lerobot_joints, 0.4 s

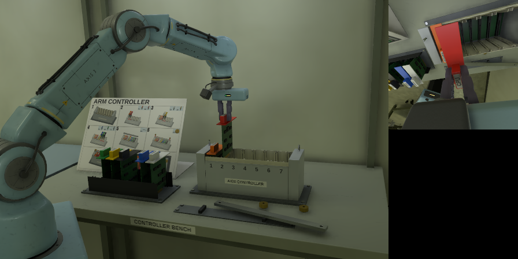R joints -25 46 -9 63 -17 84 -53, 656 225 242, 1 1 -100, 71 -70 0, 13. Torso joints 583. Camera 124 -851 482, 36 90 -23, 92 -38 -5
{"j1.pos": -24.9, "j2.pos": 45.6, "j3.pos": -8.9, "j4.pos": 63.5, "j5.pos": -17.1, "j6.pos": 83.7, "j7.pos": -52.9, "grip.pos": 18, "t1.pos": 582.9}

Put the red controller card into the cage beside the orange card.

{"j1.pos": -24.6, "j2.pos": 49.0, "j3.pos": -7.8, "j4.pos": 69.0, "j5.pos": -13.2, "j6.pos": 72.6, "j7.pos": -49.1, "grip.pos": 0, "t1.pos": 582.9}
